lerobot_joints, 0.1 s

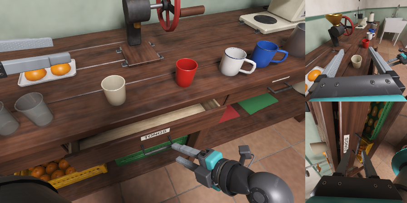R joints -10 16 -24 127 -138 68 61, 294 48 91, 30 74 -60, -36 -50 -79, 36. L joints -21 25 79 141 -76 84 -20, 264 334 370, 90 -37 -25, -37 -93 4, 80. Torso joints 219. Camera 81 33 544, 60 28 -75, 42 -91 0
{"right_j1.pos": -9.7, "right_j2.pos": 15.9, "right_j3.pos": -23.7, "right_j4.pos": 127.3, "right_j5.pos": -137.6, "right_j6.pos": 68.2, "right_j7.pos": 61.2, "right_grip.pos": 44, "left_j1.pos": -20.7, "left_j2.pos": 25.5, "left_j3.pos": 79.0, "left_j4.pos": 140.9, "left_j5.pos": -76.4, "left_j6.pos": 83.6, "left_j7.pos": -19.8, "left_grip.pos": 100, "t1.pos": 219.4}

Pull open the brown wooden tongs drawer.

{"right_j1.pos": -11.1, "right_j2.pos": 12.8, "right_j3.pos": -25.1, "right_j4.pos": 126.3, "right_j5.pos": -141.8, "right_j6.pos": 69.7, "right_j7.pos": 65.8, "right_grip.pos": 44, "left_j1.pos": -20.7, "left_j2.pos": 25.5, "left_j3.pos": 79.0, "left_j4.pos": 140.9, "left_j5.pos": -76.4, "left_j6.pos": 83.6, "left_j7.pos": -19.8, "left_grip.pos": 100, "t1.pos": 219.4}
